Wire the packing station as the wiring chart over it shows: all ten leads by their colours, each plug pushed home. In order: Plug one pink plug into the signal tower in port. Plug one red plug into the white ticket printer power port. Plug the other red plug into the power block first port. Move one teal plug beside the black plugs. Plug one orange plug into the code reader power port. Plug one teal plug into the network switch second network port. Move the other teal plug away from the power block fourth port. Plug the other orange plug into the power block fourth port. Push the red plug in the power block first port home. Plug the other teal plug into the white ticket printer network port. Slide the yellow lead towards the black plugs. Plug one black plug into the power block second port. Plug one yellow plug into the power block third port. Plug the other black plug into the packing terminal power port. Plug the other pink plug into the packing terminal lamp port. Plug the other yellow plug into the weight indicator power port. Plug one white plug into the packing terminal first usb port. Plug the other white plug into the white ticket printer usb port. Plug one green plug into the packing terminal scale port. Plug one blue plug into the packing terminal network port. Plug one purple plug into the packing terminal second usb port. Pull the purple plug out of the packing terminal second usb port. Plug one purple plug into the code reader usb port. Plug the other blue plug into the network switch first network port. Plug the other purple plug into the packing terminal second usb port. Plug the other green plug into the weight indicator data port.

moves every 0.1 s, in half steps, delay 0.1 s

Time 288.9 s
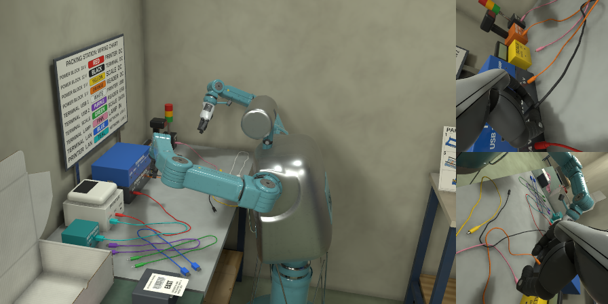C523 R481693756475597505479500402012t518528606i517566608m506543574e558674790 L431721689478597492514495401001t518465606i519444608m506456563e464671601

L479550509498536502500
L477550509498532502500
L479544509498522502500
L483534506498514500500t501495498i502508495m500499500
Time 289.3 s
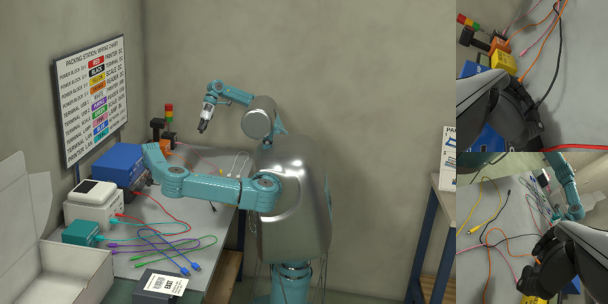C523 R480693756475597506479500402012t518528606i517566608m506543574e558674790 L427732692475597497488494401001t518465606i519444608m506456563e463682605

L488520503
L494510501
L498502500500500502500
hold
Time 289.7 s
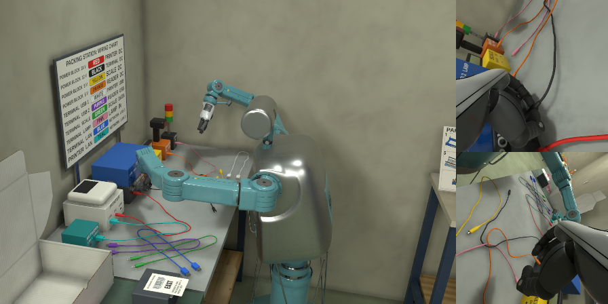C523 R480693756475597505479500402012t518528606i517566608m506543574e558674790 L424737693475597498482493402001t519466606i520444607m506455563e463686608

hold
hold
hold
hold
L493502504
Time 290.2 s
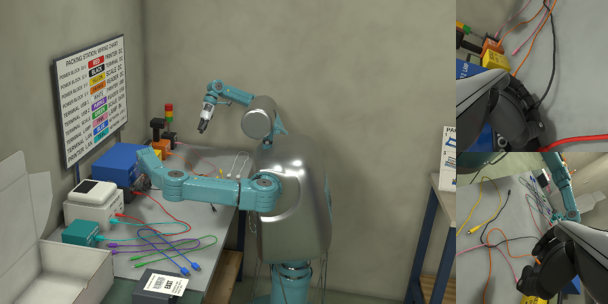C523 R480693756475597505479500402012t518528606i517566608m506543574e558674790 L424737693474597498482493402001t519466606i520444607m506455563e463686608

L487502505
L489502505
L494500501
L496500501
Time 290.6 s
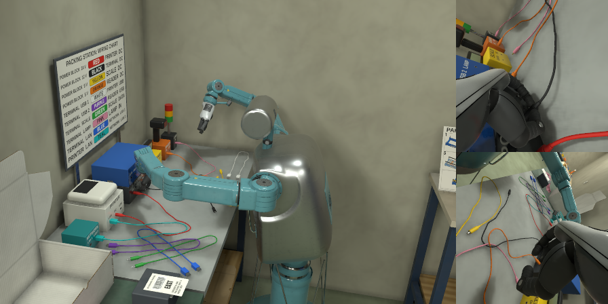C523 R480693756475597505479500402012t518528606i517566608m506543574e558674790 L422737693474597498482493402001t519466606i520444607m506455563e463687610

L494500501
L492498502500502502500
L492496502501502506500
L494496499501502506500
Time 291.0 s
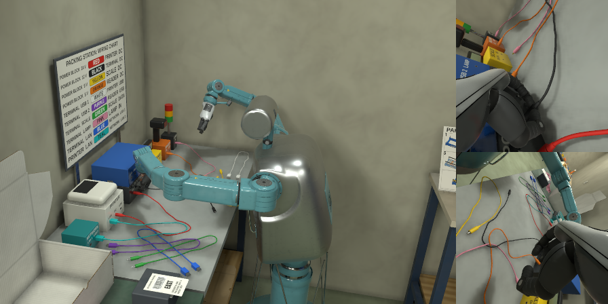C523 R481693756475597505479500402012t518528606i517566608m506543574e558674790 L421737694473596499481493402001t519466606i520444607m506455563e463687611

hold
L496498499
hold
Lt500492497i501509494
